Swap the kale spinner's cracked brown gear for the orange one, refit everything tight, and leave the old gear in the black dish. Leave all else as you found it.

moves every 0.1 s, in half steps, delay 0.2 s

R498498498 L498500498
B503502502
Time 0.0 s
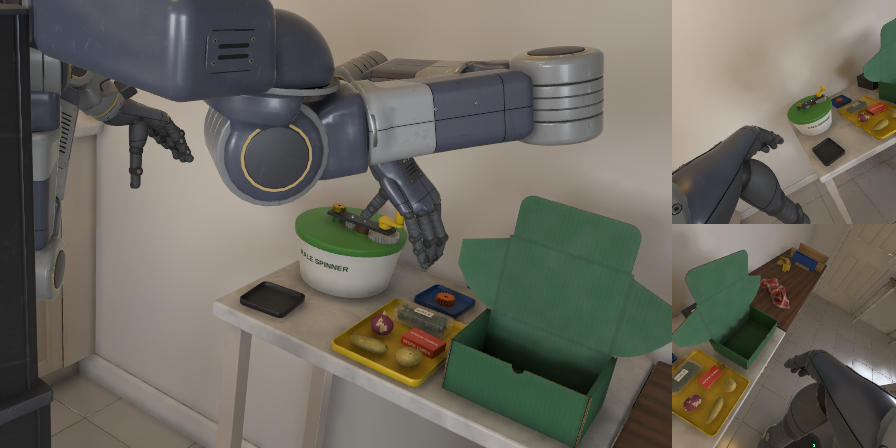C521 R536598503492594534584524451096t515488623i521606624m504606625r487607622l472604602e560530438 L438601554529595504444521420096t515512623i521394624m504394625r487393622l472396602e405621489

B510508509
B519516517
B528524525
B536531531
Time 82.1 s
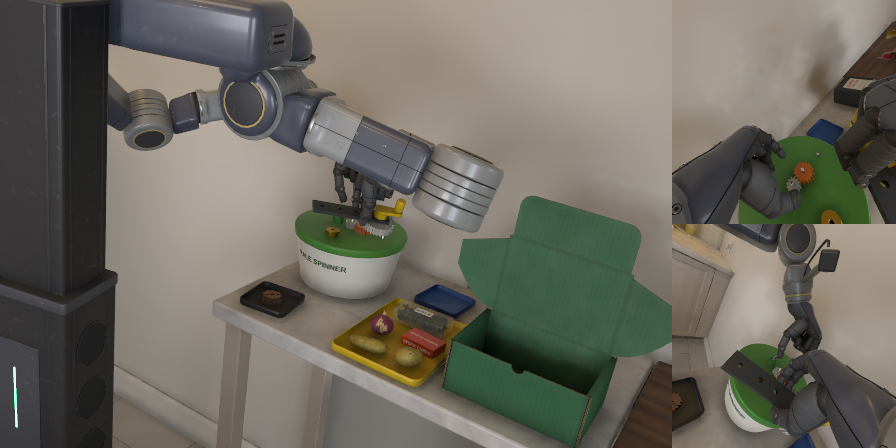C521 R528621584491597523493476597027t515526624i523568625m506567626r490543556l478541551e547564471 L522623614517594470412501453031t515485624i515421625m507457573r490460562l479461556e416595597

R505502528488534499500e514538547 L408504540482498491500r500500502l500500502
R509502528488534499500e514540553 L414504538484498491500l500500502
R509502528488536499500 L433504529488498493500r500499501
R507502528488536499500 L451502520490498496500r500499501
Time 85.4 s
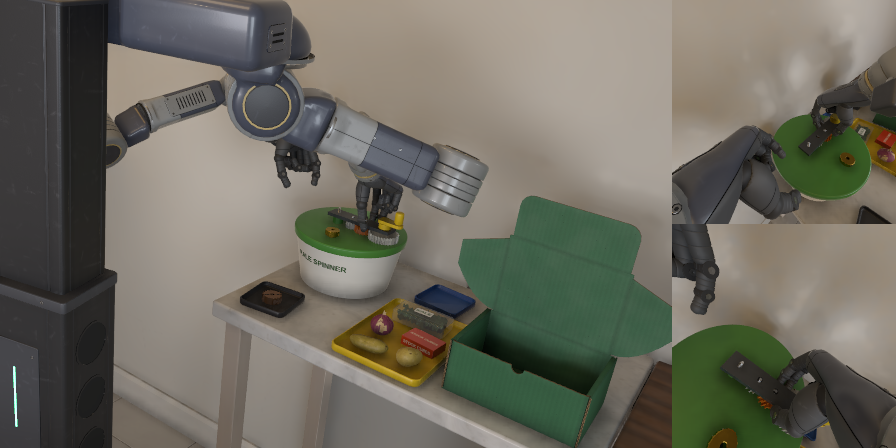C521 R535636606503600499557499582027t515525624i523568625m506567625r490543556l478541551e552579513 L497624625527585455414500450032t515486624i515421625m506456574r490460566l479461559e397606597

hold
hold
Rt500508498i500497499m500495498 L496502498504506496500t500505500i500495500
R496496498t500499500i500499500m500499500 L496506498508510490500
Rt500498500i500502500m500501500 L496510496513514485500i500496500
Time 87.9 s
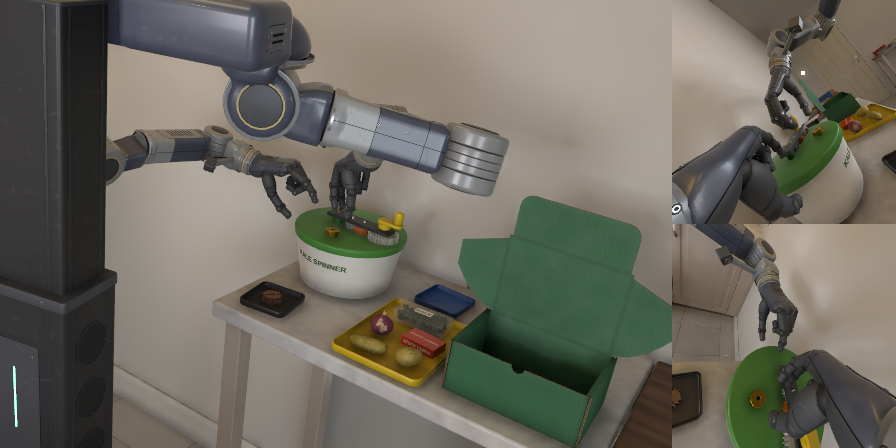C521 R518627599500600500463500593040t515519625i523574625m507574625r490540566l478539559e555567502 L498637623560576476429565528039t515490624i515416625m506456574r490460566l479461559e398612590

R486498495500480500500e499502512
R490498496500488500500e500502508
hold
hold
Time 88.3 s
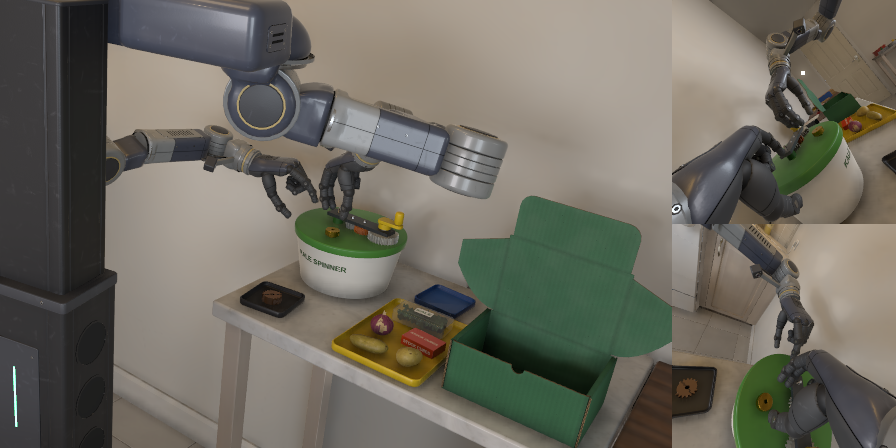C521 R516627598500600500448500586040t515519625i523574625m507574625r490540566l478539559e555568503 L498637623560576476429565528039t515490624i515416625m506456574r490460566l479461559e398612590

hold
hold
R496514496t500501500i500499500m500499500
R494530492
R494536492
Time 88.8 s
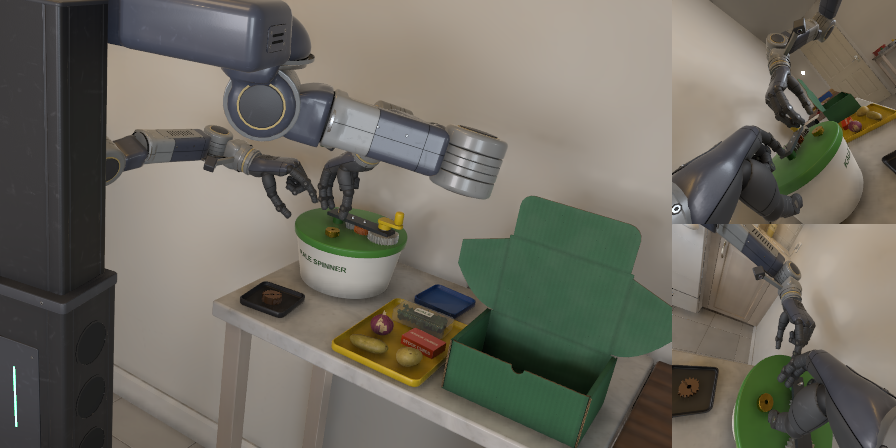C521 R516628597500600500448500586040t515520625i523574625m506574625r490540566l478539559e555569503 L498637623560576476429565528039t515490624i515416625m506456574r490460566l479461559e398612590

R496536494t500505500i500496500m500496500
R496532496t500506500i500495500m500495500
R498526498t500506500i500495500m500495500
R496514498t500506500i500495500m500495500
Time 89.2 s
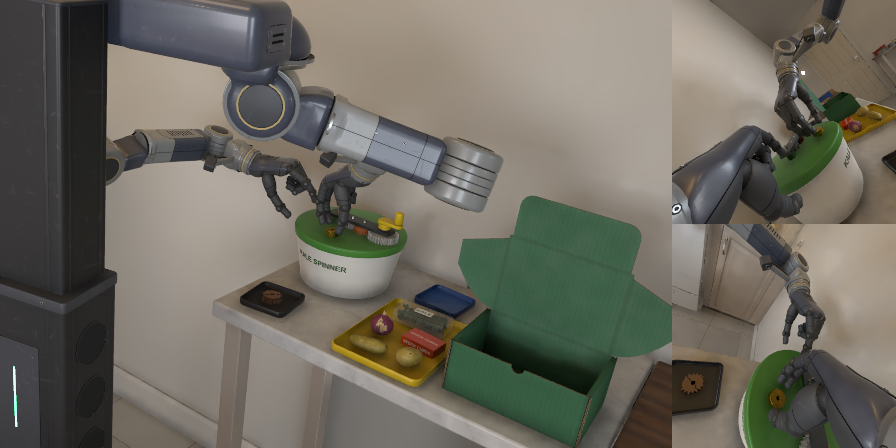C521 R515636596500600500448500586032t515524625i523570625m506570625r490540566l478539559e554574502 L498637623560576476429565528039t515490624i515416625m506456574r490460566l479461559e398612590

R496504498t500505500i500495500m500495500
Rt500503500i500495500m500495500
Rt500500499i500495500m500500499
Ri500494500
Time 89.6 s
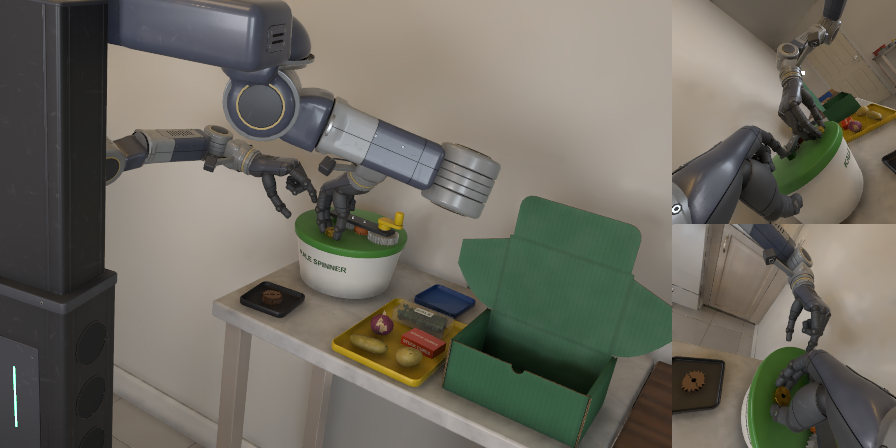C521 R515638596500600501448500586023t515528625i523564626m507566626r490540566l478539559e553575502 L498637623560576476429565528039t515490624i515416625m506456574r490460566l479461559e398612590

Rt501509498i500498499m500496499
Rt502515497i499497499m500493499r500500497l501500498
Rt502516496i499497498
Rt501513497m499494498r500500497l501500497
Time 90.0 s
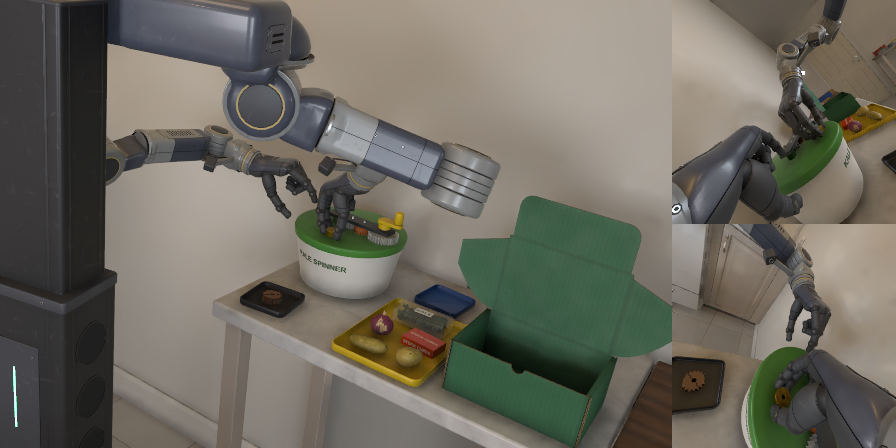C521 R515638596500600500448500586021t515528625i524563626m507566626r490540565l479539559e553575502 L498637623560576476429565528039t515490624i515416625m506456574r490460566l479461559e398612590

Ri499495498m499493497r500500497
R498496500r500500497l500500498e502492508
R498478500498488500500r500500497l500500498
R498458500498474500500
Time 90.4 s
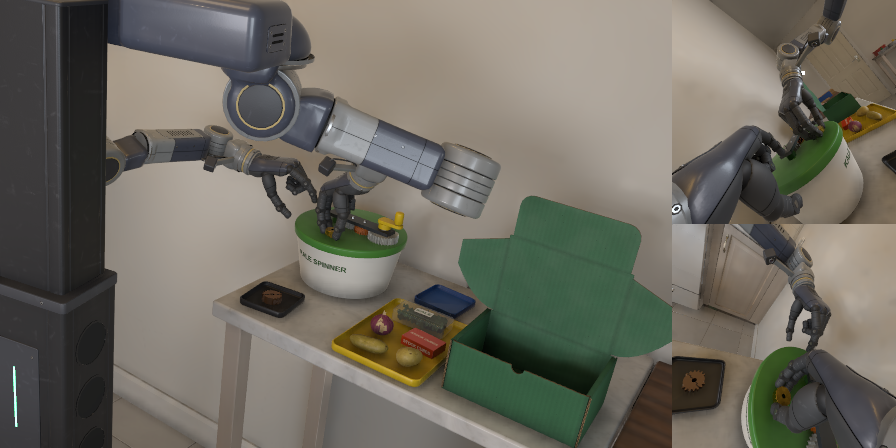C521 R515638596500600500448500586021t515529625i523563625m506565625r490540561l479539555e554574502 L498637623560576476429565528039t515490624i515416625m506456574r490460566l479461559e398612590

R500442506500462500500t501514497i500494499r500501497l500501498
R499436514500450500500t501514496m500492497l500501498
R501452526500442500500t501516496i499493498l500501498e499490568
R502476536500440500500m500491497r499501498e492496586
